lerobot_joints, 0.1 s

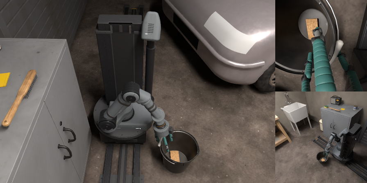R joints 30 -120 24 126 -23 20 62, 228 291 191, 10 25 -96, 64 -75 -13, 81. Torso joints 31. Base. Camera 1006 116 1539, -68 -1 -73, -2 100 0
{"j1.pos": 30.3, "j2.pos": -119.6, "j3.pos": 23.5, "j4.pos": 125.6, "j5.pos": -23.5, "j6.pos": 19.8, "j7.pos": 61.7, "grip.pos": 64, "t1.pos": 31.2, "forward.pos": 0.0, "left.pos": 0.0, "turn_left.pos": 0.0}

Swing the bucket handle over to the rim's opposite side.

{"j1.pos": 27.5, "j2.pos": -117.5, "j3.pos": 19.0, "j4.pos": 125.6, "j5.pos": -21.6, "j6.pos": 25.1, "j7.pos": 57.6, "grip.pos": 64, "t1.pos": 31.2, "forward.pos": -0.2, "left.pos": 0.0, "turn_left.pos": 0.0}
